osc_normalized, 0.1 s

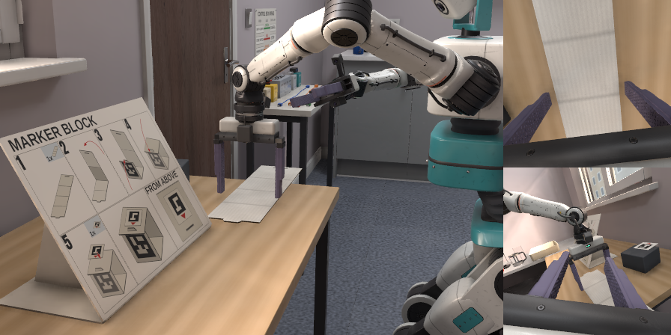R 452 66 1018, 27 96 -2, 87 -26 -42, 61. L 506 307 833, 0 1 -100, -99 -11 0, 128. Base. Camera -16 1528 1244, 38 -89 -26, -92 -39 0

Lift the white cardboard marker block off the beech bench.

[0.000, 0.000, 0.000, 0.000, 0.000, 0.000, 0.04, 0.004, -0.002, -0.037, -0.010, -0.001, 0.012, -1.00, 0.000, 0.000, 0.000]
